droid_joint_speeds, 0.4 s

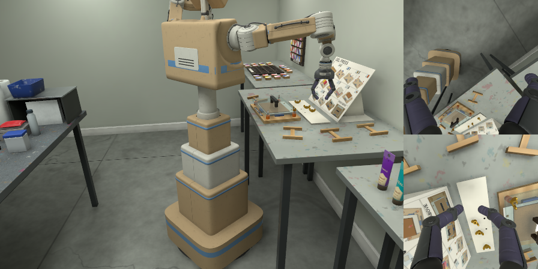R joints 107 55 -121 89 -72 10 -4, 396 -442 954, 0 0 -100, -61 79 0, 28, tips 0 -22 146, 0 22 146. L joints 142 44 -140 90 -81 34 -46, 391 428 1130, 0 0 -100, 98 18 0, 126, tips 0 101 127, 0 -103 129. Torso joints 561. Base. Camera -983 -1182 1412, 57 72 -40, 77 -64 -6

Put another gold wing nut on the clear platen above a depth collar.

[-0.01, -0.03, 0.00, -0.02, 0.00, 0.01, 0.01, 0.78, 0.000, 0.000, 0.000, 0.000, 0.000, 0.000, -0.02, -0.01, -0.02, -0.05, 0.01, 0.01, -0.04, 0.00, 0.000, 0.000, 0.000, 0.000, 0.000, 0.000, 0.000, 0.036, 0.044, 0.133]
